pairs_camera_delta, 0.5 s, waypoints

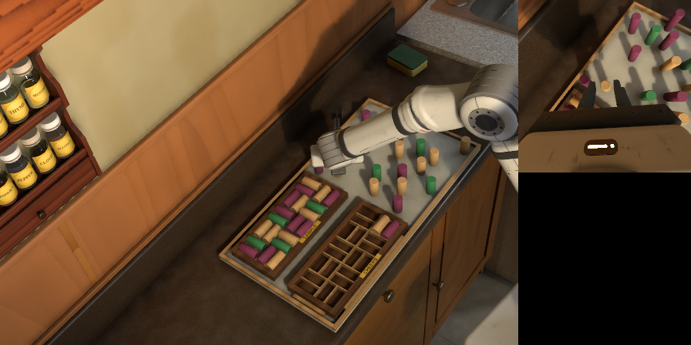R 180 -35 1593, 10 5 99, 99 -9 -10, 33. Base. Camera 2174, -14 -66 -74

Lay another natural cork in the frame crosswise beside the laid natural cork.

position x=+5 y=+20 z=+21 rotation rx=-0.1 ry=+0.0 rz=+0.0 | base forward=+0 left=+0 turn_left=+0.0
